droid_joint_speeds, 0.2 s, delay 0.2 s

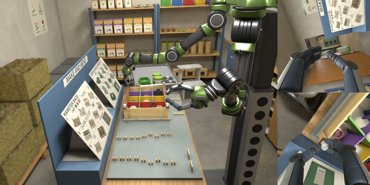R joints 19 43 45 -17 -59 -148, 706 -462 998, -8 8 -99, -68 72 11, 7, tips 0 -12 143, 12 12 146, -12 11 145. L joints 60 8 131 41 -99 -57, 479 508 1323, 99 -16 0, 5 33 -94, 12, tips 0 15 145, 12 -14 147, -12 -14 147. Torso joints 781. Base. Camera 581 1334 1710, 2 -91 -40, -100 -1 -4

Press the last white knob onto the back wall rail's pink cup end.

[0.00, 0.01, 0.00, 0.00, -0.01, -0.01, 0.91, 0.000, -0.022, 0.003, 0.000, 0.019, 0.003, 0.000, 0.022, 0.002, 0.00, 0.00, 0.00, 0.00, 0.00, 0.00, 0.90, 0.000, 0.000, 0.000, 0.000, 0.000, 0.000, 0.000, 0.000, 0.000, 0.000, 0.000, 0.000, 0.00]
